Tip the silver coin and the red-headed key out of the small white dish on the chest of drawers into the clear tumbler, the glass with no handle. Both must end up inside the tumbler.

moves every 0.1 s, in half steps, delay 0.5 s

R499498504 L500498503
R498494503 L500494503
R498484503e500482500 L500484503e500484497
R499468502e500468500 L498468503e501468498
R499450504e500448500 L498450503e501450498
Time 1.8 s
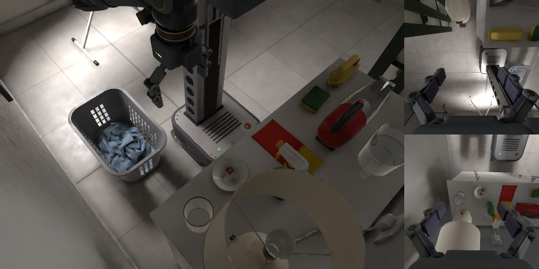C560 R490626347500600500573500568106e440604400 L652658478500600500427500432106e619576549

R499434504e502424507 L498436503e497438498
R499430504e503420510 L499432504e495436496
R500430503e504420508 L500432503e495436496
R500434503e502430504 L500436503e498438496
R499438502e502438501 L500440503e500438497
R499440502e500442500 L500440503e501440498
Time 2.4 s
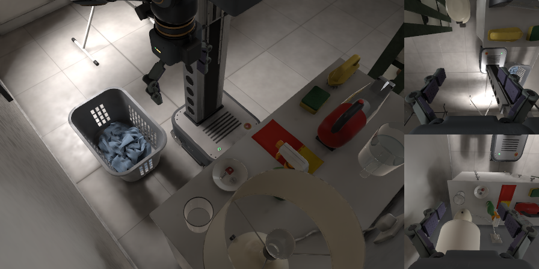C560 R490621347500600500573500568106e440597401 L652653478500600500427500432106e619570549

R499440502e500440500 L500440503e501440498
R499440504e500442500 L498440503e501440498
R499442504e500444497 L498442503e501440498
R499450504e497460490 L498450503e504444498
R499464504e499476489 L500464503e507456498
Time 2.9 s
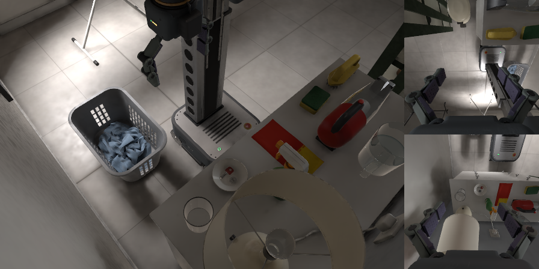C560 R490607347500600500573500568106e440583402 L652640478500600500426500432106e618558548

L500480503
R499492502
hold
R498496503
hold
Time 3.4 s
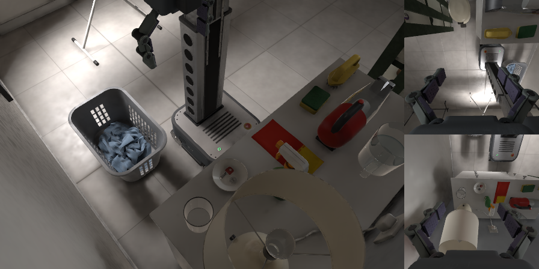C560 R490596347500600500573500568106e440574401 L652629478500600500427500432106e619547549

hold
hold
R500502500
R505516494499498502500
R512538481498494503500
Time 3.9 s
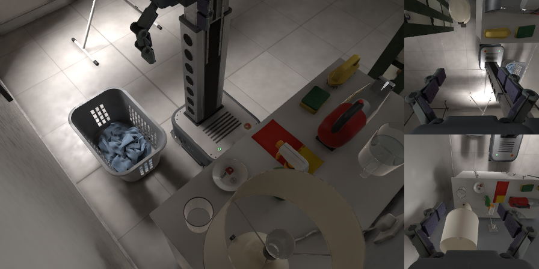C560 R490595347500600500573500568106e440573400 L652628478500600500427500432106e619546549

R520568468495488503500
R530600455492482507500
R539632447489478507500
R549662444488472509500
R559688447485466506500
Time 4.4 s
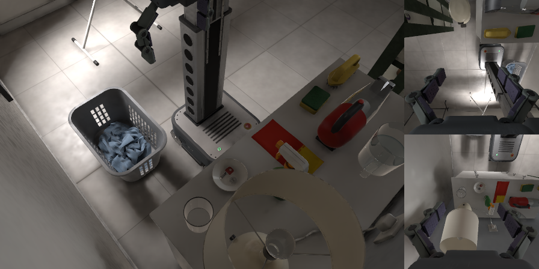C560 R491596347499600500573500568106e440574399 L652628478500600500426500432106e619546548

R565708457482460506500e521624470
R564720471478458508500e520644480
R561724487474456507500e518654499
R558722505471454508500
R556714526468452505500
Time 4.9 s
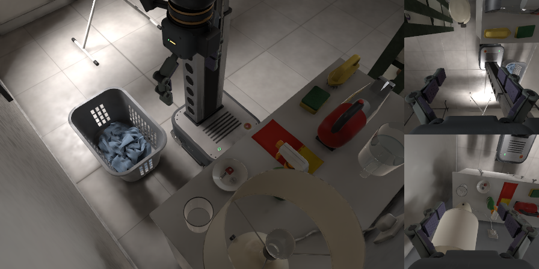C560 R498619337495600495563507577106e443589391 L652628478500600500426500432106e619546549

R555700546465452503500
R550680565464452500500
R547654580463454499500
R540626588464458497500
R532598592464462497500
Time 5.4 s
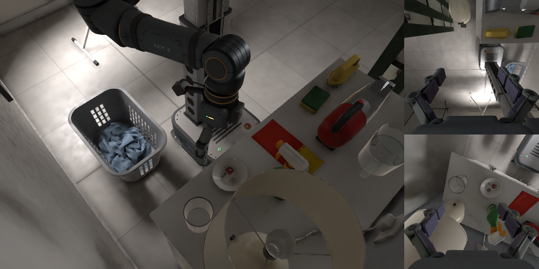C560 R510663332493597479538522590106e447618391 L652628478500600500426500432106e619546549

R522570591466468498500
R513546587466474498500
R507526579468478502500
R500512568470482502500
R494502556473486505500
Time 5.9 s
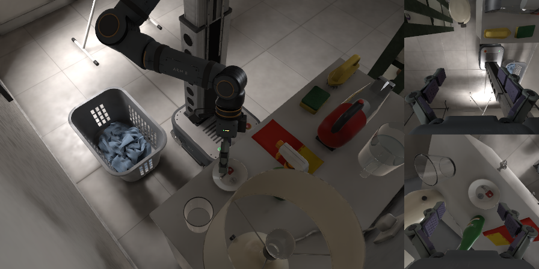C560 R519696344503589455509544589106e446643412 L652628478500600500426500432106e619546549

R489494543478490505500
R485490529482494506500
R486490517487496507500
R488492509
hold
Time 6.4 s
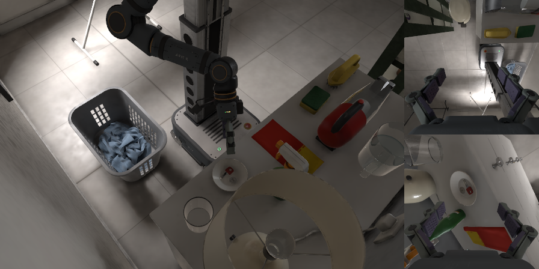C560 R522705360512577438494563577106e444652438 L652628479500600500426500432106e619545548

hold
hold
hold
hold
hold
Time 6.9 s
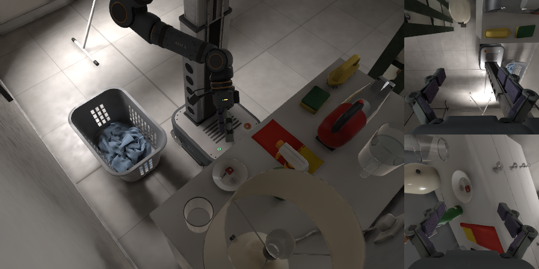C560 R520703365511571430488571570106e444652446 L652628478500600500426500432106e619545548

R498498503
hold
hold
R497498500
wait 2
R499510492500500500460
R501520483500500500460
R503532474500502500460
R505536471498502499460
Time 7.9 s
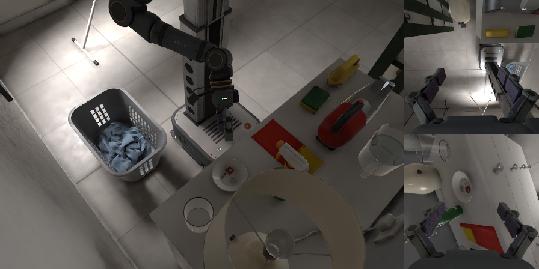C560 R519703365511571430488571570106e443652446 L652628478500600500426500432106e619545548

R504538470500500500460
R504536470498500499460
R503532467500500500465
R504528465
R503520467
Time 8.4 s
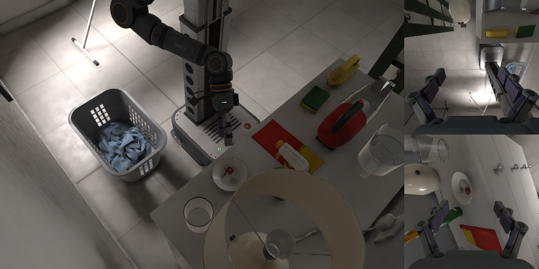C560 R520706362511571430489571570081e447655446 L652628478500600500426500432106e619545548

R502512471
R500504480
hold
hold
hold
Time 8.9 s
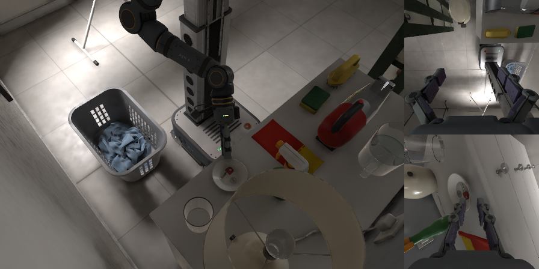C560 R521714356511571430489571570024e452659444 L652628478500600500427500432106e619546548

R499498502501500498476
hold
hold
hold
R499498502
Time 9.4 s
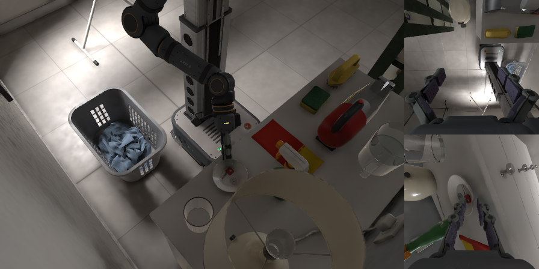C560 R521715352511571430489571570024e452659442 L652628478500600500426500432106e619546548

hold
hold
hold
R499482502499502502500
R497464500499504502500
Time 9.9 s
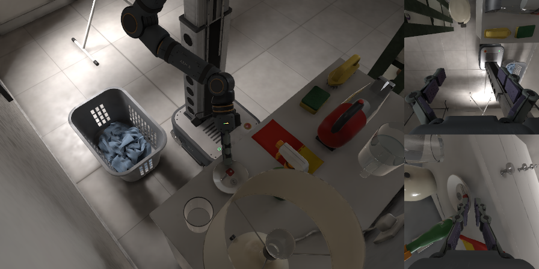C560 R521715352511571431489570570012e452659441 L652628478500600500426500432106e619546548

R491440498498512503500
R485424493498520506500
R468406485498528509500
R450398473499536512500
R422406457500542513500
R399422444499546514500
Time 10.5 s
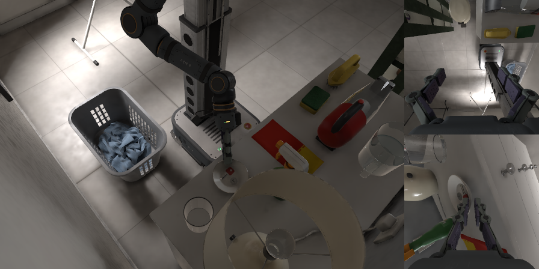C560 R521711352509571430490570570011e451658440 L652628478500600500426500432106e619546548

R386444435499546514500
R384460434499542514500
R396474441499538512500
R412482453499532512500
R435488466498524509500
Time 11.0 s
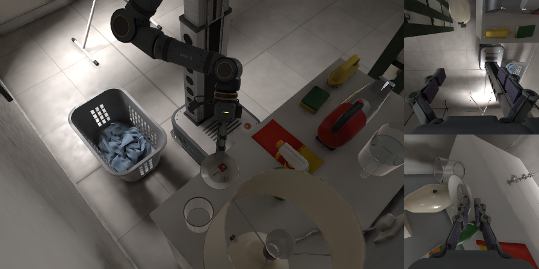C560 R511694347488571431502570572011e445649423 L653628478500600500426500432106e619546548

R452492477498516506500
R471494488498510503500
hold
hold
hold
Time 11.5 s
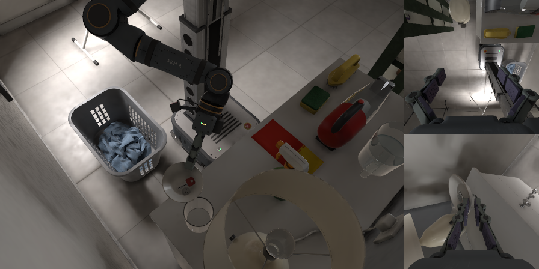C560 R492689335466569437514570570011e440630405 L652628478500600500427500432106e619546549

hold
hold
hold
hold
hold
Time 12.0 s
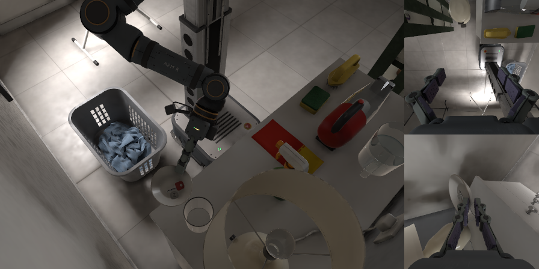C560 R488689333462569438516571569011e440628404 L652628478500600500426500432106e619546549

R498494499503496505500
R497492495507490511500
R496490486514484518500
R496488482516478525500
R496486479519476530500
R499482476520472536500
R500480477519472538500
R503478477517472539500
R505478478517472539500
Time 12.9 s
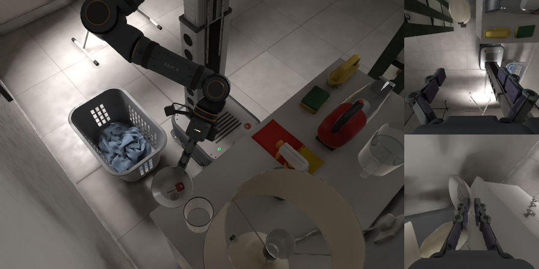C560 R488688332461569439506567574011e441629404 L652628478500600500426500432106e619546548

R506478479516472541500
R508478481515472542500
R508478483514472544500
R507480485512472543500
R508482486511472544500
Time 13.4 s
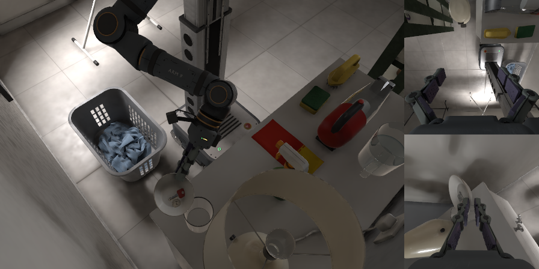C560 R488685326455567441476554580011e447639406 L652628478500600500426500432106e619546549

R508484486509472543500
R510486487508472545500
R510486490507472543500
R513488493505474545500
R515490494503474545500
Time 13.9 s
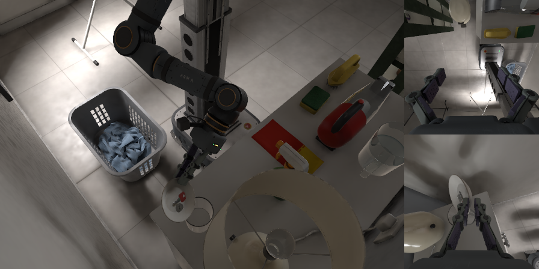C560 R490681322448559438447535578011e456650408 L652628478500600500426500432106e619546549

R515492494503474545500
R515494497500474546500
R515496497500474546500
R516498500497474546500
R514498501495474545500
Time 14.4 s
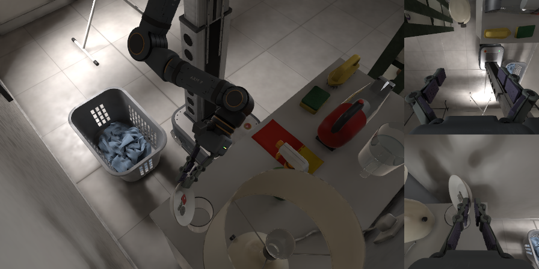C560 R492679320444546431427511567011e463657413 L652628478500600500426500432106e619546549

R515500504495474545500
R515500504493474545500
R516502505493474545500
R515504507488474544500
R512506507488474544500
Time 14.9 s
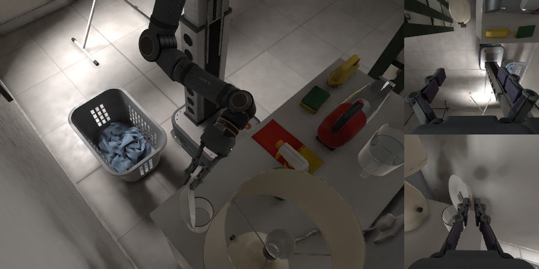C560 R496679319445528421416487553011e468663420 L652628478500600500426500432106e619546549

R510508510487476543500
R508508509485476544500
R505510509484476543500
R503512510482476542500
R503514510481476541500
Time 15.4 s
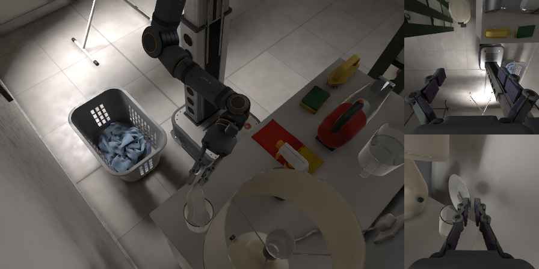C560 R499679319455507411416463540011e468665428 L652628478500600500426500432106e619546549

R500516510481476541500
R498516509478476541500
R494518508476476540500
R492520507475476539500
R491520505475476539500
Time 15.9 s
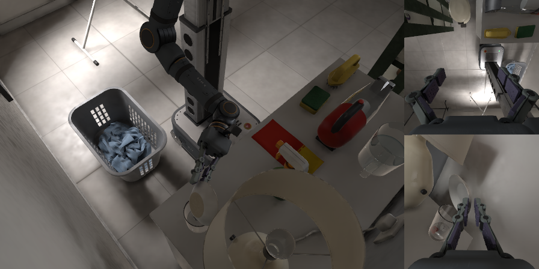C560 R500682321471486405424443532011e465665433 L652628478500600500426500432106e619546549

R491520505472478539500
R489520504470478538500
R489518504472478536500
R489514501471478533500
R489512501474482530500
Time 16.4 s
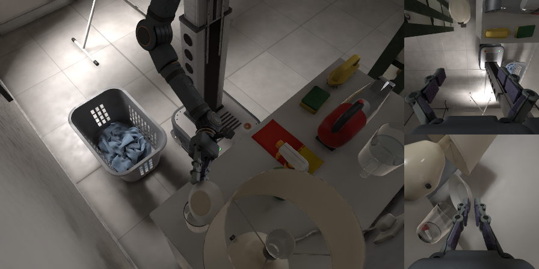C560 R500686322494466406437429531011e463664433 L652628478500600500426500432106e619546548

R490508500477486523500
R494504501484490518500
R497500500490494510500
hold
hold
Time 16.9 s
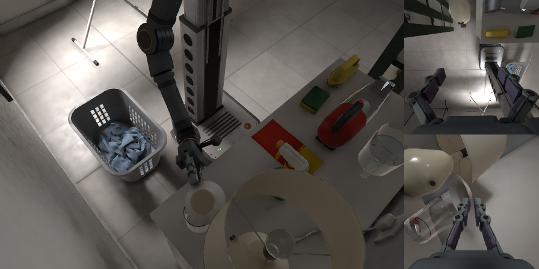C560 R498690322518449416450421537011e466664426 L652628478500600500426500432106e619546548

hold
hold
R500494503505502494500
R500492503510506487500
R502484504518510481500
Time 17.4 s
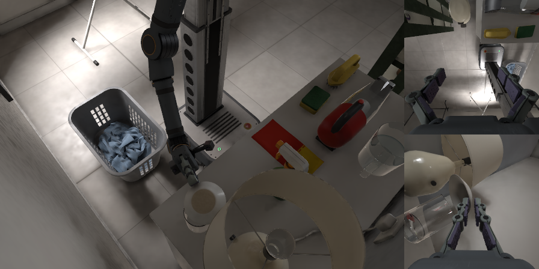C560 R497691322526445421455421541011e469664422 L652628478500600500426500432106e619546549

R503476505521512476500
R504468508526514470500
R505466509529516467500
R507466511530516465500
R509470512528516464500
R509472512528516461500
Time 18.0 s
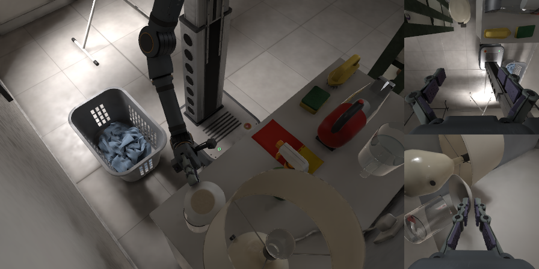C560 R497689322518449416450422537011e465663427 L652628478500600500426500432106e619546548

R506474512527516460500
R504476514527516460500
R505478517527516460500
R506478518525518459500
R506480518522518459500
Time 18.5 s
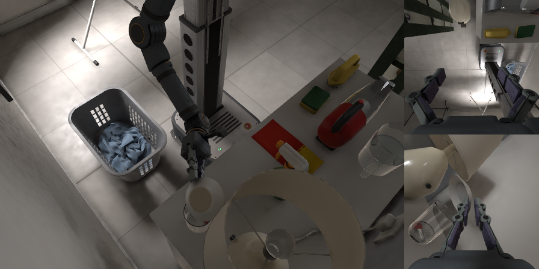C560 R499683324497466406436428527011e458662434 L652628478500600500426500432106e619545548

R508482519521518458500
R507484521521516458500
R508486522522516456500
R510490523520516455500
R510494523519516456500
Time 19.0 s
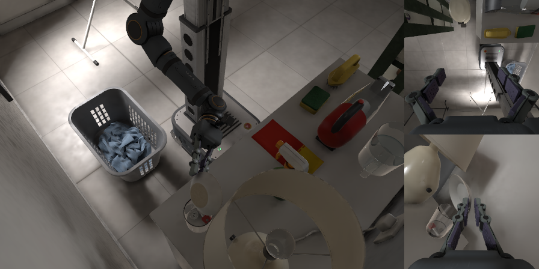C560 R500679327479488403421444524011e456661436 L652628478500600500426500432106e619545548

R511500524517518455500
R513508526516518454500
R515518527516518454500
R515528527513516454500
R516536528513516454500
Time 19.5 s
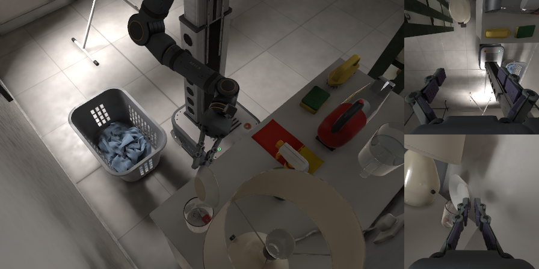C560 R502677331468511406410466527011e458662436 L652628478500600500427500432106e619546548

R516540528513516454500
R518540529512516453500
R519536528512516453500
R521534529510516452500
R521534529510518452500
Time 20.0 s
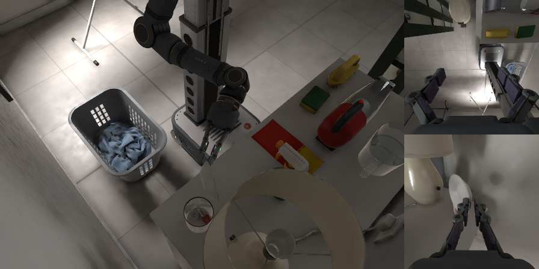C560 R505681336464532412407491535011e462664437 L652628478500600500426500432106e619546548

R522534530510518452500
R523532529508518451500
R523530529507518452500
R525530527507518452500
R523530526507518452500
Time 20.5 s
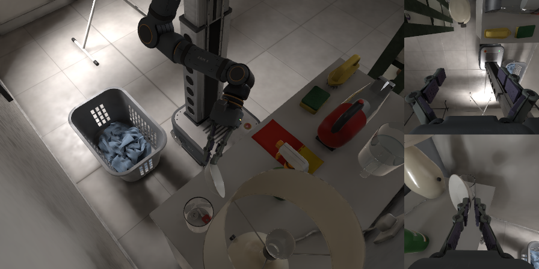C560 R509689341467550420413517546011e464665438 L652628478500600500426500432106e619546548

R523528526506518451500
R521528525504518452500
R521528522503516451500
R520528520503516451500
R519530518501516450500
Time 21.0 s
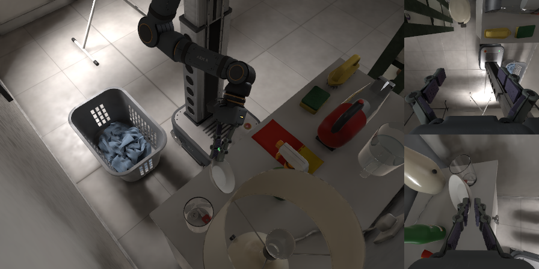C560 R514696346477564426429541558011e464665439 L652628478500600500426500432106e619546548

R516530518501516450500
R514530514498514450500
R513528513498514450500
R510526510496514453500
R507526508498512458500
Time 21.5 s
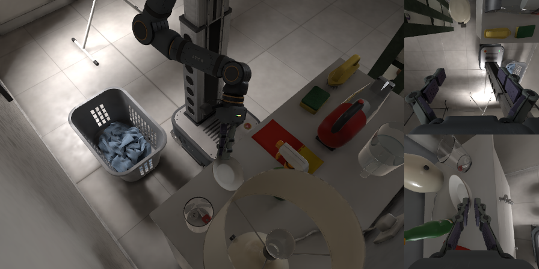C560 R518702350491571430453559566011e458663439 L652628478500600500426500432106e619546548

R503530505496508469500
R499534504498504480500
R499534502
R499528502
R499516502
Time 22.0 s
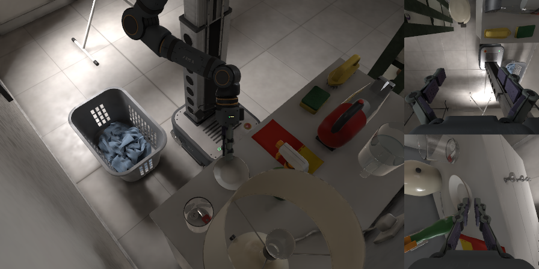C560 R521708353507570429482571568011e452659440 L652628478500600500426500432106e619546548

hold
hold
hold
hold
hold
